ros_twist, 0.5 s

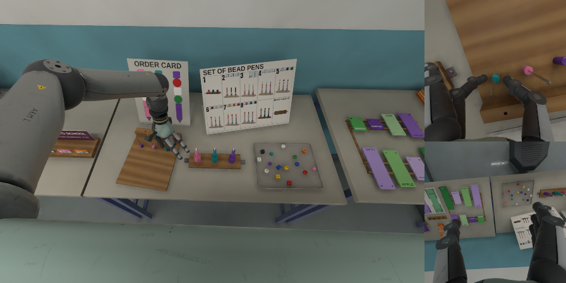R 392 -502 536, 0 0 -100, 0 100 0, 126, tips 0 -75 145, 23 74 147, 0 74 147, -23 74 147. L 527 224 36, -27 2 -96, 47 88 -11, 28, tips 0 23 145, 23 -99 132, 0 -22 147, -23 -103 129. Base. Head 2 59. Camera 123 1 762, 52 2 -86, 4 -100 0

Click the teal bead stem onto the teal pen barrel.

right_twist: {linear: {x: 0.000, y: 0.000, z: 0.000}, angular: {x: 0.00, y: 0.00, z: 0.00}}
right_gripper: {position: 0.126}
right_thumb: {thumb_x: 0.000, thumb_y: 0.000, thumb_z: 0.000}
right_index: {index_x: 0.000, index_y: 0.000, index_z: 0.000}
right_middle: {middle_x: 0.000, middle_y: 0.000, middle_z: 0.000}
right_ring: {ring_x: 0.000, ring_y: 0.000, ring_z: 0.000}
left_twist: {linear: {x: 0.001, y: 0.001, z: -0.010}, angular: {x: 0.00, y: 0.00, z: 0.00}}
left_gripper: {position: 0.028}
left_thumb: {thumb_x: 0.000, thumb_y: 0.000, thumb_z: 0.000}
left_index: {index_x: 0.000, index_y: 0.000, index_z: 0.000}
left_middle: {middle_x: 0.000, middle_y: 0.000, middle_z: 0.000}
left_ring: {ring_x: 0.000, ring_y: 0.000, ring_z: 0.000}
cmd_vel: {linear: {x: 0.000, y: 0.000}, angular: {z: 0.000}}
head: {pan: 0.00, tilt: 0.00}
